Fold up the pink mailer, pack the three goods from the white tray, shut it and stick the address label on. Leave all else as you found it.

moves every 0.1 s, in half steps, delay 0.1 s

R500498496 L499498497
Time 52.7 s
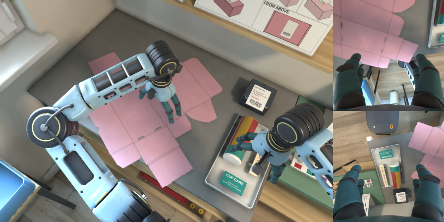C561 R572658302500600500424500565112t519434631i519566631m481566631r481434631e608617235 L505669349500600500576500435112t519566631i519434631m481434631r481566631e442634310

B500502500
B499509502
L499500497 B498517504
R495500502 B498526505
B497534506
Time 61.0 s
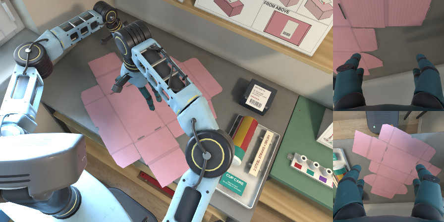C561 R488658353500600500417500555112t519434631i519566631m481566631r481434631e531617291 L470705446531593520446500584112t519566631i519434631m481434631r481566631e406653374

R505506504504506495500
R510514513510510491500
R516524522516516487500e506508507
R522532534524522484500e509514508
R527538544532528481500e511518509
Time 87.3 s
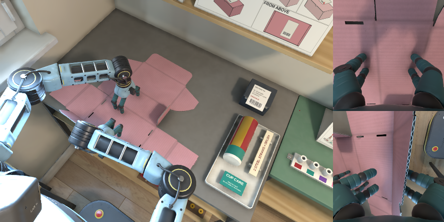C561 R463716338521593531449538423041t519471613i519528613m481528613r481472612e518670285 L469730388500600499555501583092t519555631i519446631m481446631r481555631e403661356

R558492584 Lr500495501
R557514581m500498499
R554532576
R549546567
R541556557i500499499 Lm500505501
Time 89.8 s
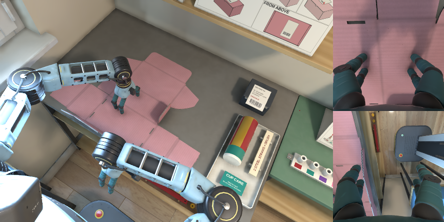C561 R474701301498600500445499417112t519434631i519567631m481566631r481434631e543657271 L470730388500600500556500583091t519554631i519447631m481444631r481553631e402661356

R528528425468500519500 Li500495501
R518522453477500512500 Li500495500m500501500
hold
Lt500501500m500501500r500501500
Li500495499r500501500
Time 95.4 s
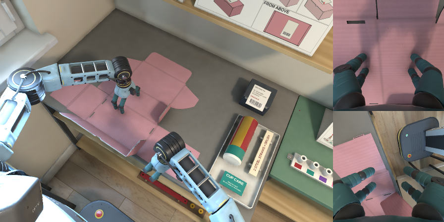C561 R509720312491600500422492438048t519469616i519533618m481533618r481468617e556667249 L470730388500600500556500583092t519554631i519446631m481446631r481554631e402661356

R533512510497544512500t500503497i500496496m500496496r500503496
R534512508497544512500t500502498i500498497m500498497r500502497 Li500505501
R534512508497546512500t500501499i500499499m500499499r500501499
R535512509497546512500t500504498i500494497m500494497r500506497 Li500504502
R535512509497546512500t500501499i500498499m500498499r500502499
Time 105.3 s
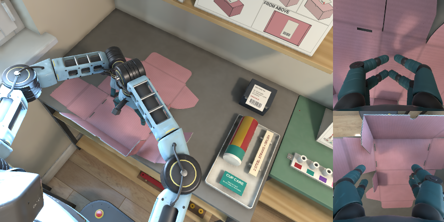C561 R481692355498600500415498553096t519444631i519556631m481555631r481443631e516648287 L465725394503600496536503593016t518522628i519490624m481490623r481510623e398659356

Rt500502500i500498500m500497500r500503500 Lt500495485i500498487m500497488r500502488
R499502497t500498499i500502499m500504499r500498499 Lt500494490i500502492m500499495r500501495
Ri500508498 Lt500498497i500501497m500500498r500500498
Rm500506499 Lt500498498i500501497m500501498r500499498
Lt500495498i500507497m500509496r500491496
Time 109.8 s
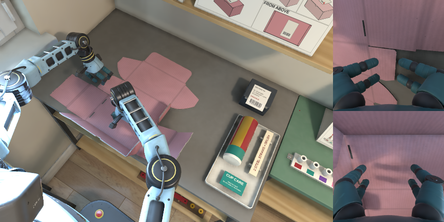C561 R475725358500600500415500553093t519445631i519555631m481554631r481446631e508663289 L441730412531593480422537550034t518525610i519475610m481475610r481525610e389665355

L507524490
R502502496 L514522487
L521512483
R500502496 L530502476
R502502494 L539500471
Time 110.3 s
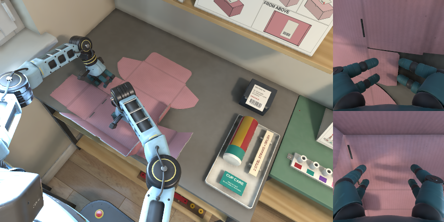C561 R475726358500600500415500553093t519445631i519555631m481554631r481446631e508663289 L443734410531593480422537550034t518525609i519475610m481475610r481525609e389667355

R514504487 L547500466
R529504478 L553500462
R544504469 L557500459
R553502464 L556500461
R559502460 L541500470
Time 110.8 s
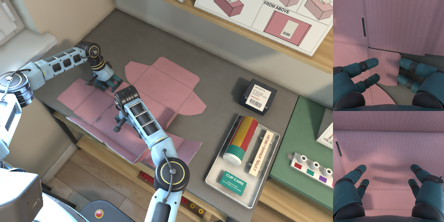C561 R480727355500600501415500553093t519445631i519555631m481554631r481446631e514664288 L453734404531593480421537550034t518525609i519475610m481475610r481525609e389667355

R556502461
R541502470
hold
Lr500501501
hold
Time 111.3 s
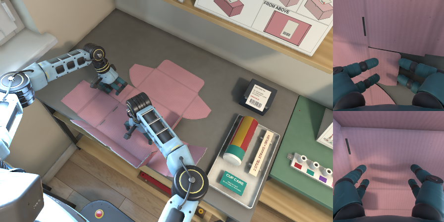C561 R488727350500600501415500553093t519445631i519555631m481554631r481446631e526664283 L457734401531593480421537550034t518525609i519475610m481475610r481525609e391667355

Lt500501501
hold
R498506495500502500500
R492518488500506500500 L502500496501502498500
R489528484500508500500 L500500496501504498500
R492530488 L500500496500506500500
R496524494 L503500493r500501501
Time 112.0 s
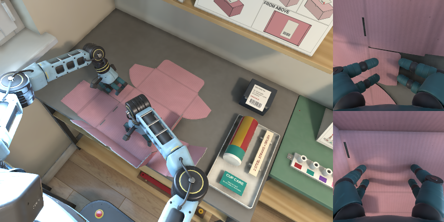C561 R487730348500600500417500555093t519445631i519555631m481554631r481446631e526665282 L457734401531593480422537551034t518525609i519475610m481475610r481525610e390667355

R500518496 L508500491
L511500490
Lt501500500
Rt500501501r500501500 L510494491
L509484493
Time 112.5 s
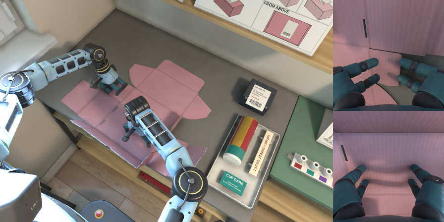C561 R487730348500600501417500556093t518445631i519554631m481554631r481445631e526666282 L457733400530593479423537552035t519526610i519475610m481475610r481526610e391666355

L512472492r500499499
Rr500502500 L513460490
Rt500502500m500502500 L519452486t500498498
Ri500502500 L525448482
Rt501503501i500502501 L533448475t500497497
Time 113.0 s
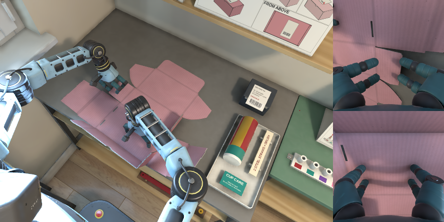C561 R487730348500600500417500556093t518444631i519554631m481554631r481445631e526666282 L458728400530593479423537552036t519527611i519475610m481475610r481526610e390664356

Rr500502501 L541452470r500499499
Rm500502500 L547460466499500497500
Rt501503501 L551470463e513484501
L552478461t499500501
L553488462499500497500t499501501
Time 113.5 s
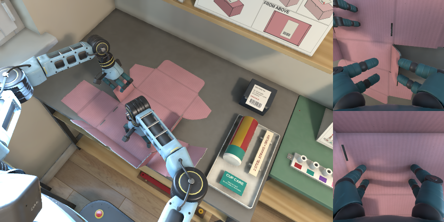C561 R487730348500600500417500556093t519445631i519555631m481555631r481446631e526666282 L466718395530593479423537553033t519524608i519475610m481475610r481525609e392660356

Ri500501500 L556498461496500494500t499501502
L553506462493500491500t500502502
L550516465490500487500
L547528468489500484500t500503503
Rr500500501 L541540472488500482500t500504503
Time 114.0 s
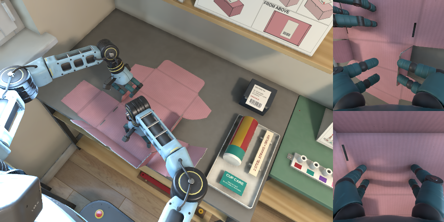C561 R487730348500600500417500556093t519446631i519555631m481555631r481446631e525666283 L476716387534591476425541552031t518522607i519475610m481475610r481525609e396660356

Rm500499500 L534550476487500479500t500505504
L528556481485500478500t500504502
L520558485486498481500
Ri500501500 L513552490491498485500
Rr500499500 Lt501501500
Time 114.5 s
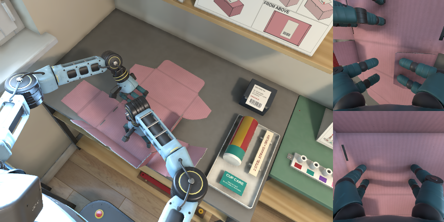C561 R487730348500600500417500556093t519445631i519555631m481555631r481446632e525666282 L484726382545583468431555547035t518526611i519475610m481475610r481525609e398668355

L497496501503500499500t501513509i500487511m500487511r500514512
L488454508507500509500t499528521i500477521m500476521r500524522
Rt500503500 L475426513514502519500t497542519i500465519m500465519r500539519
L461416514520506524500t497537512i500472512m500472512r500538511
L449424508523516523500t497522502i500483504r500520503
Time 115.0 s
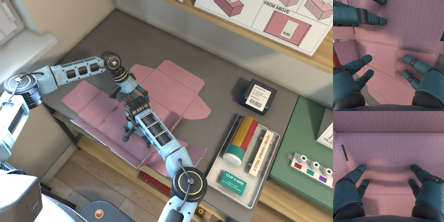C561 R487730348501600500417500556093t519446631i519555631m481555631r481446631e525666283 L483723383544584470430553548075t518545630i519454628m481454628r481546628e397666356

L434434496521528518500t500504500i500491500m500491500r500508500
L422448488520538513500t502499500i500495500r500500501
Rm500499501 L415458485519542511500t503499499r500499500
L411462483518544510500r500499500
Rt499502501 L412462482518544510500m500499500
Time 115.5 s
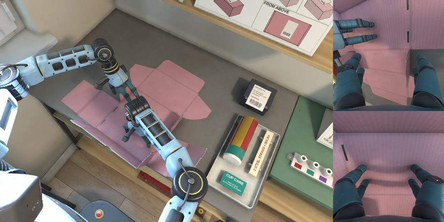C561 R487730348500600500417500556092t519446631i519554631m481555631r481446631e526666282 L469711383529593477436537567112t517566632i519434631m481435631r481566631e387657356

Rr500500499 L413464480518546510500
L415468474516546509500
L422474464514548508500
L430480455510548507500
Rr500500501 L435484448508548506500
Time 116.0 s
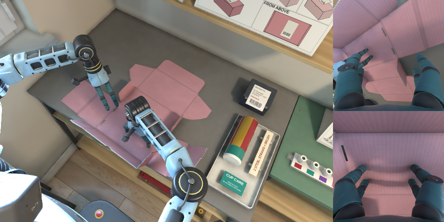C561 R487730348500600500418500557092t518446631i519554631m481554631r481446630e526666282 L451704378518597482459524588112t518566631i519434631m481434631r481566631e374654353

L437488444508548506500
R501518498500498500500 L438488443508548506500
L438490441506548507500
L438490441506548507500
Rt500502500 L438490441506548507500
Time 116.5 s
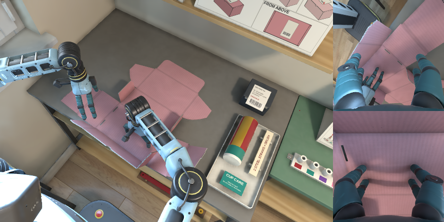C561 R487730348500600500418500557092t518445631i519554631m481554631r481445631e526666282 L438701367509598484491517598112t518566631i519434631m481434631r481566631e362654348

L439490439507548505500
Ri500502500 L438492436507550505500
Rt501502501 L435494433507550505500
Rm500500499 L433500428504550506500
Rr500501500 L431502422502548505500
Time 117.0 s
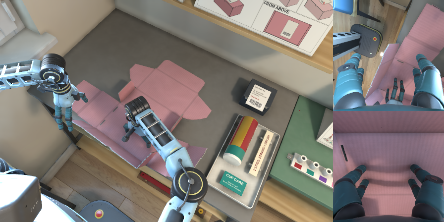C561 R487730348500600500418500557093t518445631i519554631m481554631r481445631e526666282 L425700354501599488524511596112t518566631i519434631m481434631r481566631e352654341

L431504418502548505500
L431514429497542507500
Rt500502501i500502500 L430528450486532513500
Rm500500501 L443532471483520514500
R499518497 L464524487486510512500
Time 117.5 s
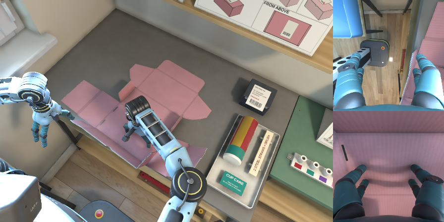C561 R487730348500600500417500556093t519446631i519554631m481554630r481445631e525666283 L411702339494599489552513584112t518566631i519434631m481434631r481566631e341655330

hold
hold
hold
hold
hold
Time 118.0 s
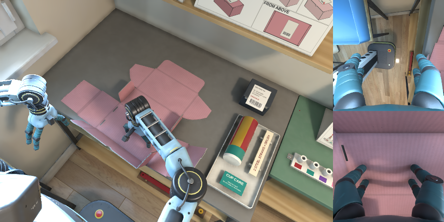C561 R487730348500600500417500556093t519446631i519554631m481554631r481445631e525666283 L406705337488598483555521581112t518566631i519434631m481434631r481566631e339655328

hold
L501502503
Ri500503500r500501501
hold
L502500501
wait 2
L505528504503500497500
Rt500501500 L507558509507500494500
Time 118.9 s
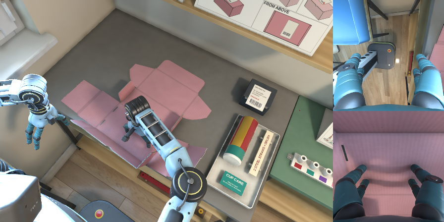C561 R487730348500600500417500556093t519446631i519554631m481555631r481446631e525666283 L406705338488598483555521581112t518566631i519434631m481434631r481566631e339655328

L511578516512502492500
Rr500501500 L515582522516502489500
L519582526519502486500
L522578529519500486500
L523566532519500486500
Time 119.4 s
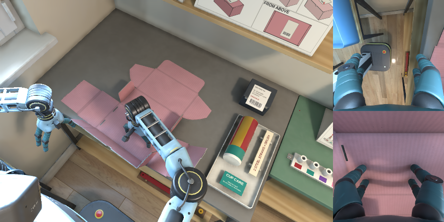C561 R487730348500600500417500556093t519446631i519554631m481554631r481445631e525666283 L409719342493599490556512582112t518566631i519434631m481434631r481566631e339656328

L524550534516500489500
L529528539
L535512541506500496500
L541498542
L546490540r500501500
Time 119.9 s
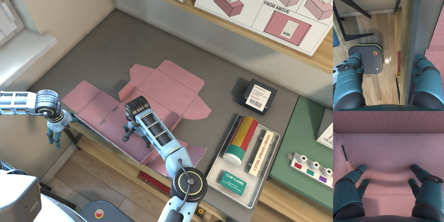C561 R487730348500600500417500556093t519446631i519554631m481554631r481445631e525666282 L414729349499600499557501582112t518566631i519434631m481434631r481566631e342658332

Re497508501 L556482531e546496546
L567478522
L574474510r500503499
L577474494r500504499
Rr500502501 L575482473
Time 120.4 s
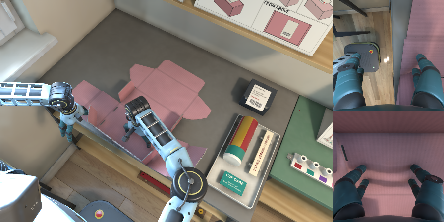C561 R487730348500600500417500556093t519445631i519554631m481554631r481445631e526666282 L425726356500600500557500582112t518566631i519434631m481434631r481564632e352658341

L569492456r500503499
Rm500500499 L555506439r500502499
L537514429r500501499
L516520427r500500499
L500520435
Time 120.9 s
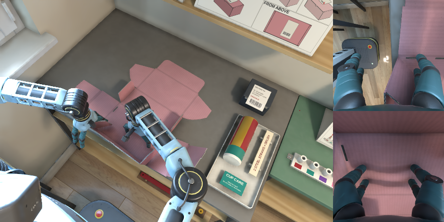C561 R487730348500600500417500556093t519445631i519554631m481554631r481445631e525666282 L438725347500600500557500582112t518566631i519434631m481434631r481568631e363659348

Rm500500501 L493514456r500499500
L495504482r500497501
L500492526
Ri500503499 L501480564r500496502
L482478586r500496502
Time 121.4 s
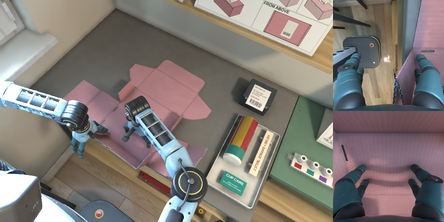C561 R487730348500600500417500556093t519446631i519554631m481555631r481445631e525666283 L438727340500600500557500582112t518566631i519434631m481434631r481569630e364660349

L457478588r500496502
L427482573
L409480559t500494500i500505500m500505500r500495500
Ri500501500 L408472556
Rr500503500 L417468560500498500500t500490500i500510500m500510500r500491499
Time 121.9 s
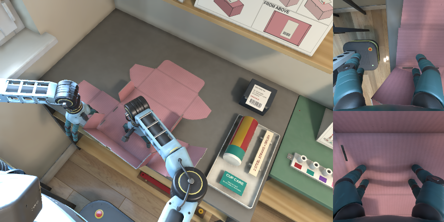C561 R487730348500600500417500556095t519445631i519557630m481554631r481445631e525666283 L428723356500600500557500582112t518565631i519435631m481435631r481564632e354658343

Ri500500501 L440474559497488501500t500488500i500511500m500511500r500489500
Rt500502501i500499501 L460486552496476500500t500488500i500511500m500511500r500489500
L479498543491464501500t500488498i500510499m500511500r500489500
Ri500498500 L490504539489458500500t500488490i500510498m500511496r500489495
L494508534487456499500t500485485i500510493m500511491r500489491
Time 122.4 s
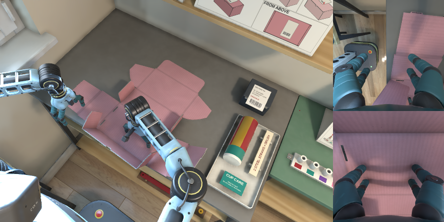C561 R487730348500600500417500556096t519445631i519557631m481554631r481446631e525666283 L416718367501600497548502588082t518547631i519449632m481450631r481550631e347657336

Ri500497500 L496510535489456500500t500485484i500513486m500515485r500485484
L496512535490456498500t500488488i500516483m500515484r500485484
Rt500503501i500497501m500501500 L496512535490454498500t500494494i500513486m500512487r500488487
L496510535488454497500t500497497i500510489m500508490r500492491
Rr500501501 L496510533487454499500t500498498i500504496m500503496r500497497e510498511
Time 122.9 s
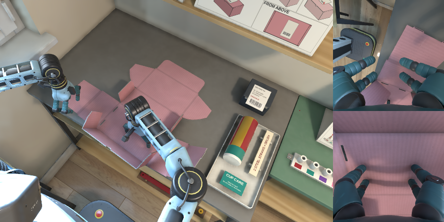C561 R487730348500600500417500557094t519445631i519555631m481554631r481446631e525666283 L415720374505599489518510598041t518527612i519469616m481470615r481529614e349657339

L496510533487454499500i500502497m500502497r500498497e512498512
Ri500497501 L496512533490454498500i500501499m500502499r500498499e509496510
L496512533490454498500t500497499i500505498m500505498r500495498
L496510533490456498500t500500499i500501499m500501500r500499500
Ri500496501 L494510534487456499500t500501500r500501500
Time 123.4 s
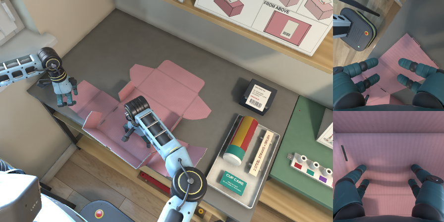C561 R487730348500600500417500556094t519445631i519555631m481554631r481446631e525666283 L414723381511598483485519597033t518524610i519475610m481476609r481524609e351657341

L494510534488456497500
L496512535488454497500
Rr500500501 L496512533490454498500m500499500
Rt500504501 L496510533489454500500
L495510533489456500500
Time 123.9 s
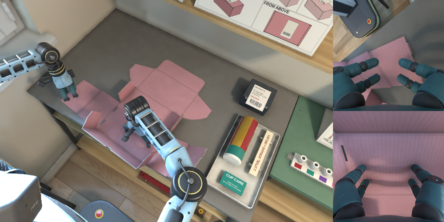C561 R487730348500600500417500556094t519445631i519555631m481554631r481446631e525666283 L413725388519596479456528585034t518525609i519475610m481476610r481525609e354658343

Ri500496501 L495510533487456499500
L495512533488454497500
Ri500495501m500502501r500500499 L496512533490454498500
L495510531490456498500
L497506523492468499500
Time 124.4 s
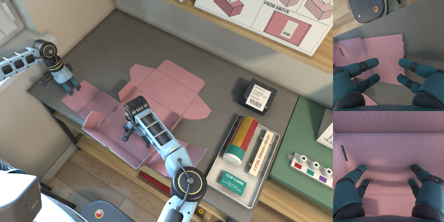C561 R487730348501600500417500556094t519445631i519555631m481554631r481446631e525666283 L412727395527594478432535564034t518525609i519475610m481475610r481525609e357659345

Rt500504500m500502500
hold
hold
hold
hold
L501512498
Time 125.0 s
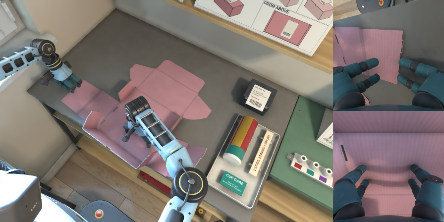C561 R487730348500600501417499556092t518446630i519554631m481554632r481446631e526666282 L411728398531593478424538552034t518525609i519475610m481475610r481525609e358660345

Rt500504501r500499501 L503524499
Rm500502499 L503532499
Ri500497500 L503532499
Rt500504502m500502499 L506522496
L510510491
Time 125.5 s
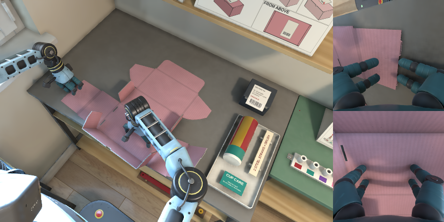C561 R487730348500600500417500556092t518446631i519553631m481555631r481445631e526666282 L411733398531593478424538552034t518525609i519475610m481475610r481525609e359661346

Ri500498501 L516502489
L516500487
Rm500500501
Rm500500501 L513500490
Ri500499501 L512490492
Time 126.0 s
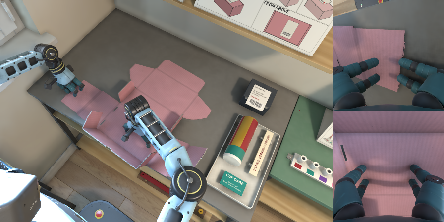C561 R487730348500600500417500556092t518445631i519553631m481555631r481445631e525666283 L412733397531593479423537553034t518526610i519475610m481475610r481525609e358661346

Rr500501500 L513476490t500499500
Ri500500501 L515460491
Rt500503501i500497501m500496501r500504501 L518450488i500502499m500502499r500497499
Rt500506500i500491501m500490501r500509501 L523446486t500496498i500505498m500505498r500494497
Rr500510501 L528444481
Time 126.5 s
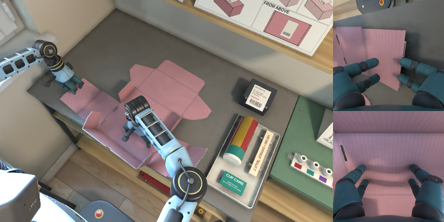C561 R487730348500600500417500556092t518444631i519552631m481554631r481445631e526666282 L413727397531593479423537553035t518527611i519476609m481476609r481526611e357660345

Rt500507501m500490501 L534444478
Ri500494501m500492501r500509501 L529444478500500500500t500501500i500496501m500496501r500502501
Rt500504501i500496501m500495501r500506501 L534448476
Rt500503501i500497501m500496501r500504501 L541452472
Rt500502501i500499501m500498501r500503501 L547458468i500498501m500498501
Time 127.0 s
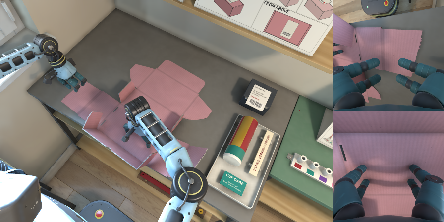C561 R487730348500600500417500556090t518446631i519552631m481553631r481447631e526666282 L420716392531593479424537553032t518525609i519476609m481476609r481524609e356658344

Rr500502501e498508499 L544462469r500501500e505486504
Ri500500501m500499500 L519458486494500493500
Rt500501500i500501500r500501500 L486456512490500487500
L450482535
Rm500500501 L430520551
